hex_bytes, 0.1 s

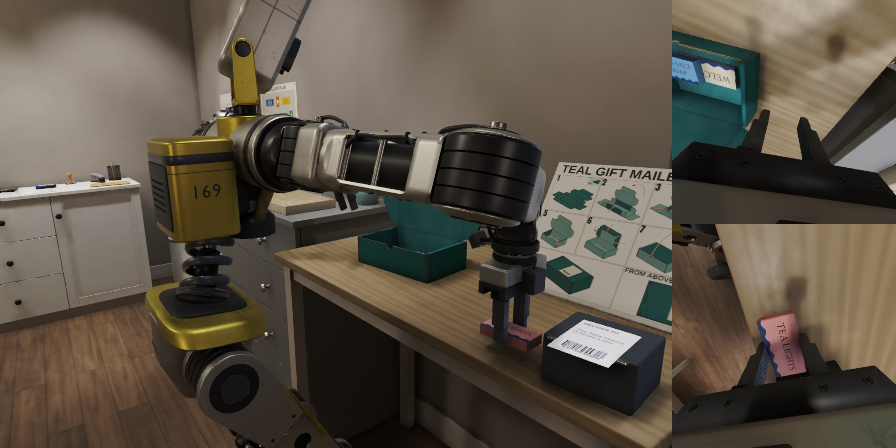R 268 345 674, 0 100 1, 81 0 59, 42. L 26 246 1272, 27 96 4, -60 13 79, 40. Base. Camera 386, -1 23 97, 100 4 0

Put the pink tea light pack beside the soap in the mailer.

7F87FD7EF800800800B2C800800800800800800A3B800800800
